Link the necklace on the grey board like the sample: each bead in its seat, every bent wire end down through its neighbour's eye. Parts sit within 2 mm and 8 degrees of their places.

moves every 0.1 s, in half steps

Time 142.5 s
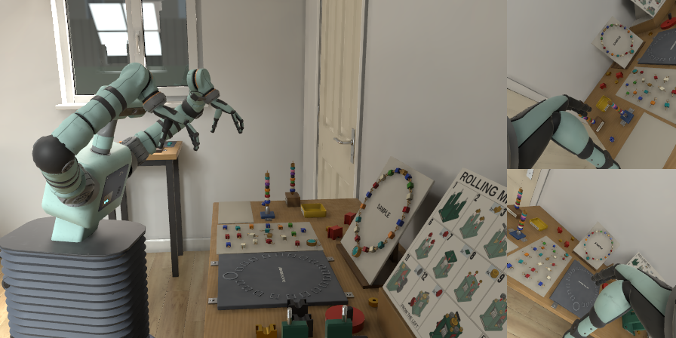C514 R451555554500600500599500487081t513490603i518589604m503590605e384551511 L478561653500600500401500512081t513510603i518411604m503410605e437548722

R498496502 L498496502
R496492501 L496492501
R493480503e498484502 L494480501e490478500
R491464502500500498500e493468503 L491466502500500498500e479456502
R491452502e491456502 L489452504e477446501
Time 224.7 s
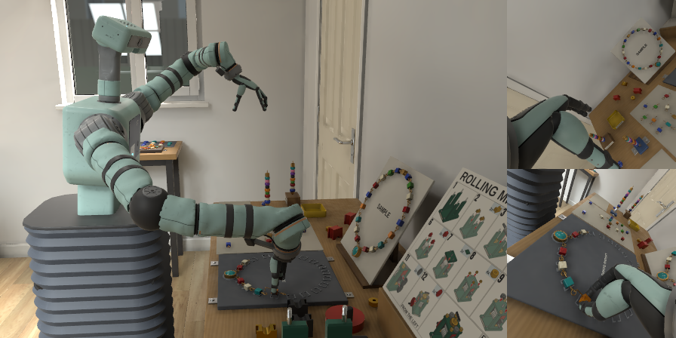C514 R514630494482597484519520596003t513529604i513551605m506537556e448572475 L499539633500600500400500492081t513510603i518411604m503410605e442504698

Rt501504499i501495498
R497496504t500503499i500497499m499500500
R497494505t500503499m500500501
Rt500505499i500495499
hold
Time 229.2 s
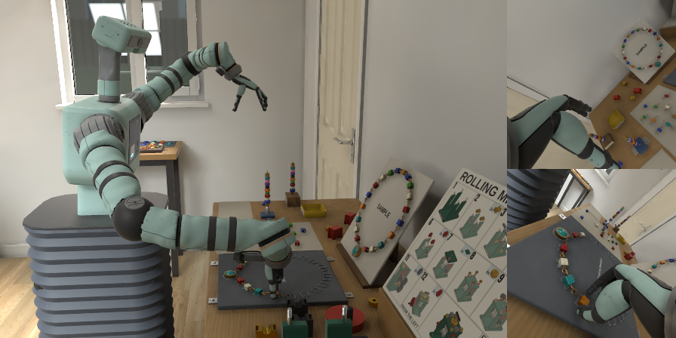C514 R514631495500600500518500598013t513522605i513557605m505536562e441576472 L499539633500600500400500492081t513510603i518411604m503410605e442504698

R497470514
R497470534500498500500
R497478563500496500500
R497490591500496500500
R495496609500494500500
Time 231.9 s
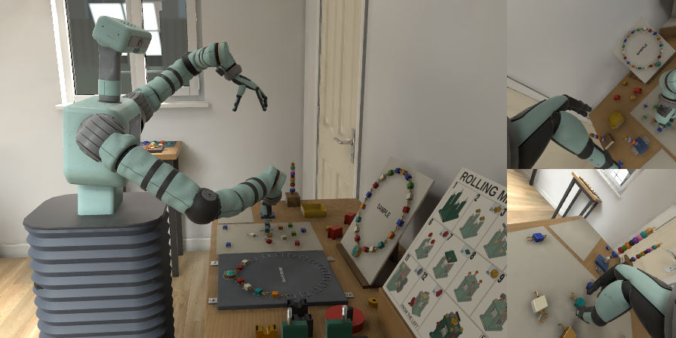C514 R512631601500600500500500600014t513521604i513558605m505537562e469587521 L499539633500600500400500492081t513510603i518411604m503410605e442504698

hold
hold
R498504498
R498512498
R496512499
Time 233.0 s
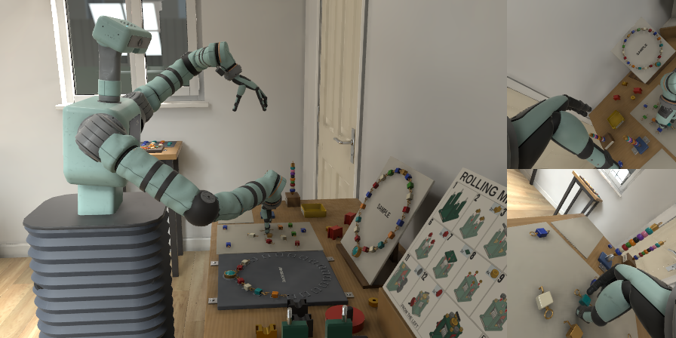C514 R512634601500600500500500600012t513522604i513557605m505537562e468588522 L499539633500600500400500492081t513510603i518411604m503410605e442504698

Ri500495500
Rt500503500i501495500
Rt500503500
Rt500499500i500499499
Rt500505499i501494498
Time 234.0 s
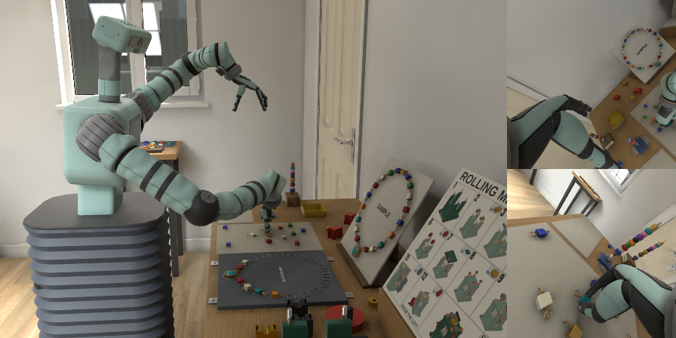C514 R512633601500600500500500600003t513527604i513548604m505537558e468588522 L499539633500600500400500492081t513510603i518411604m503410605e442504698

R499466496500504500500t501514495i502487495m500500497
R497460485498516502500t502512496i502488496
R491460474497530504500t502510497i502490497m500500497
R489474457497552504500t501509498i501491497e483502447
R488490442497568505500t501507498i501492497m500500498e472512441
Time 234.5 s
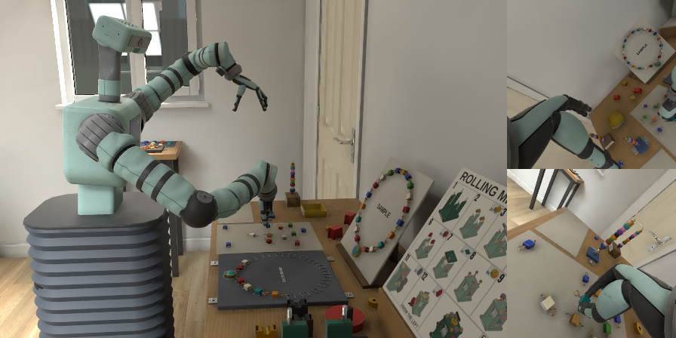C514 R510625594498600498531503595003t513527604i513549605m506537554e467586513 L499539633500600500400500492081t513510603i518411604m503410605e442503698

R487496434496580507500t501505499i501494498m500501498e470510440
R486498430496586509500t501504499i501496499m500501499e468510446
R487498428498588510500t500503499i500497499e467512454
R487498428500590510500m500500502
R485498427502590511500t500503499i500498499
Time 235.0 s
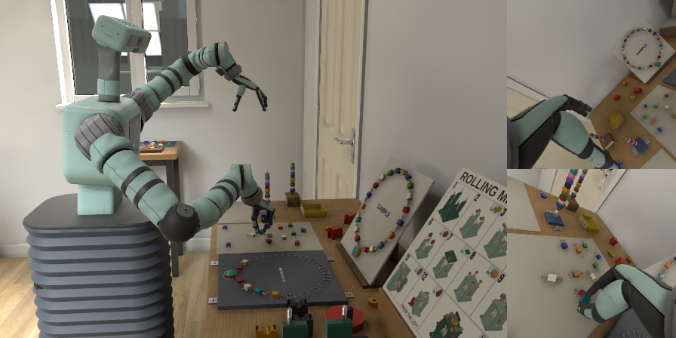C514 R507625574489599503590509542005t513526604i513549605m506538554e458589498 L499539633500600500400500492081t513510603i518411604m503410605e442503698

R485498427502590509500i500497499m500499502
R485498425502590509500t501506498i501494498
R485498425504590509500t501508498i502492497m500500499
R483500427507590508500i502491497
R482500429507586506500t500509498i501491497m500501498
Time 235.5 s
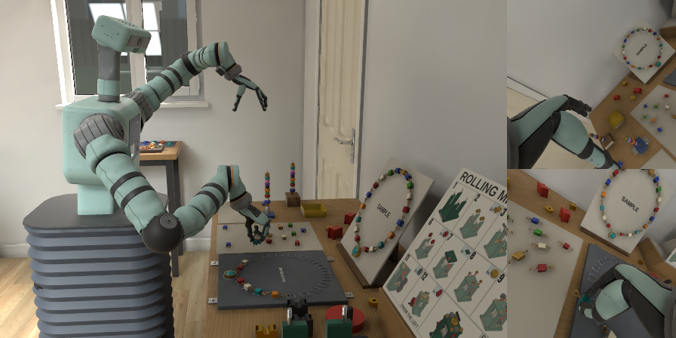C514 R503625554491598519591516461004t513527604i514549605m506537554e450593491 L499539633500600500400500492081t513510603i518411604m503410605e442503698

R485502436505578505500t501510497i501490497
R487506446503566505500
R491510465502544502500t501509497
R494512482502524502500t501507498i501492497
R495512493t501506499i501493498
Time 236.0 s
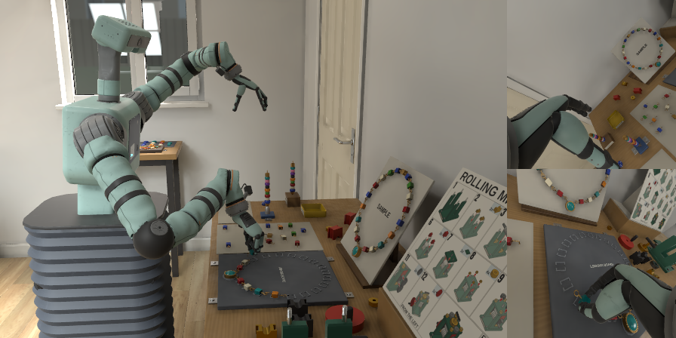C514 R501628544498597525565520427004t513527604i513549605m506538553e445595489 L499539633500600500400500492081t513510603i518411604m503410605e442503698

R498510500500502500500t501505499i501494498
R498506502i501495499
Rt500504499i500496499m500500501
R498498500t500503499i500497499m500499502
Rt500502499i500498499m500499503
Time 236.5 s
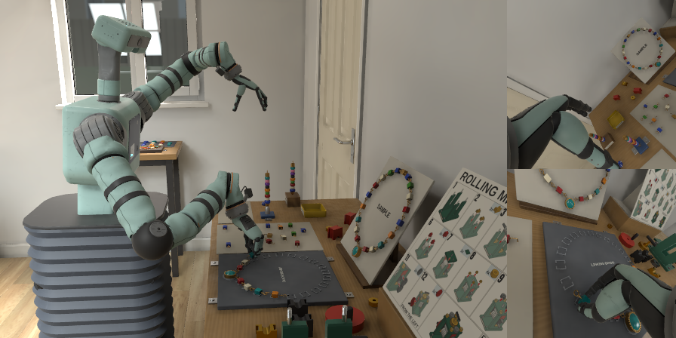C514 R501629544498597525565520426005t513526604i513549605m506537554e444596490 L499539633500600500400500492081t513510603i518411604m503410605e442503698

Rt500501500m500499503
R500496500m500500503
R502496498498498498500t501505499i501495499
R502500498t501506498m499500500
R498502500500498500500i501495498m500500498
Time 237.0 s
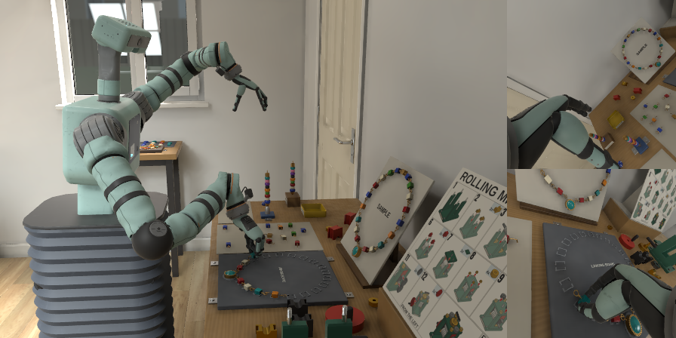C514 R502630543499597524566519427004t513526604i513549605m505537557e444596489 L499539633500600500400500492081t513510603i518411604m503410605e442503698

R498504502t500504499i500495498
R498506500i500496499m500500499
R496504497t500506499i501494499
R494500499500500502500t500508498i501493498m500500499
R498498502489498512500t500506499
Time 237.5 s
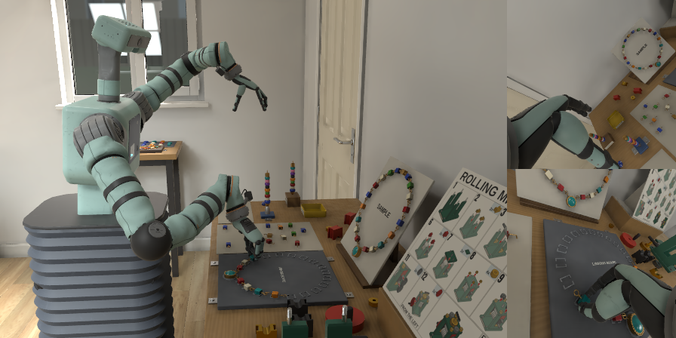C514 R501631543496597523566520427004t513527604i513549605m505537555e443596489 L499539633500600500400500492081t513510603i518411604m503410605e442503698

R502498502481498521500t500504499i501495498
R504498501485498513500t500503500i501496499m500500501
R502498500489498502500t500503499i500498499m500500502
R498498502481500486500t500502500
R493498505472500476500i500499500m500500503
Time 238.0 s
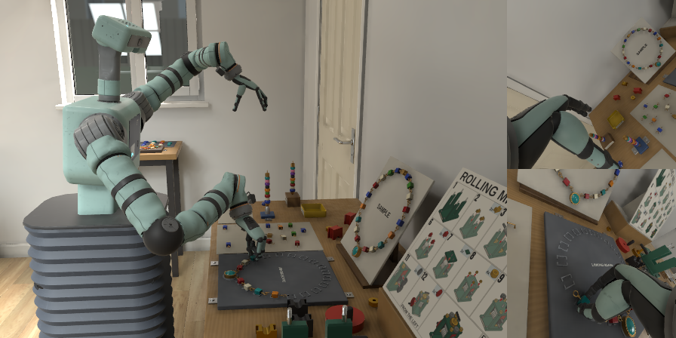C514 R502632543495600506566507425006t513524605i513548605m506537557e449595494 L499539633500600500400500492081t513510603i518411604m503410605e442503698

R493498505481500484500
R498498502493500494500m500500502
Rt499502499m500500502
R498498500
Rt500502500i500499500
Rt500501500i500500499m500500499
Rt500499500i500501500
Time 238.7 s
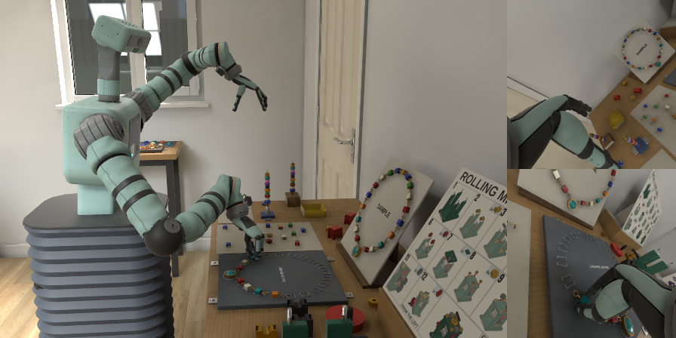C514 R501632543500600500566500425006t513524605i513549605m506537560e449597497 L499539633500600500400500492081t513510603i518411604m503410605e442503698

Ri500502500
Rt500498500i500502500
Rt500497500i499503500
Rt500495500i499506500
Rt500498500m500500502
Rt500501500i500504500
hold
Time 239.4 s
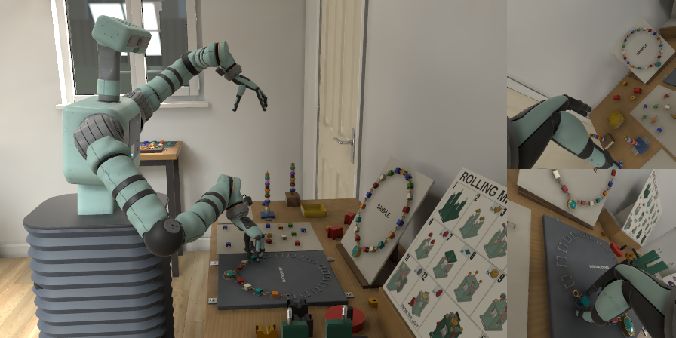C514 R501632543500600500566500425013t513521605i513556605m506537561e449597496 L499539633500600500400500492081t513510603i518411604m503410605e442503698

Rm500500502
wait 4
R498496502
hold
hold
hold
R498482500t500499500i500501500
R497468504
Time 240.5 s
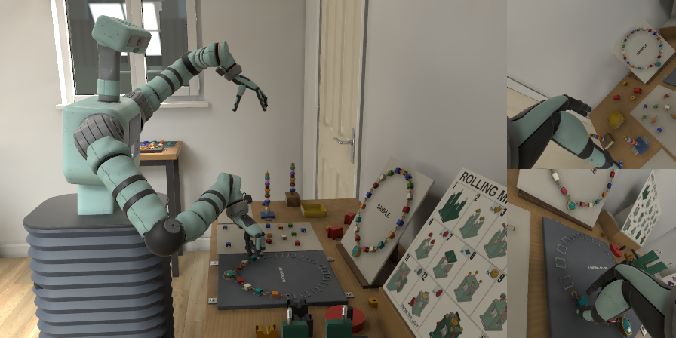C514 R501630544500600500566500425013t513521605i513557605m506537562e449597497 L499539633500600500400500492081t513510603i518411604m503410605e442503698

R500468520500492500500
R503476542500484500500
R508486567500474500500
R512492588500464500500
R515496603500458498500
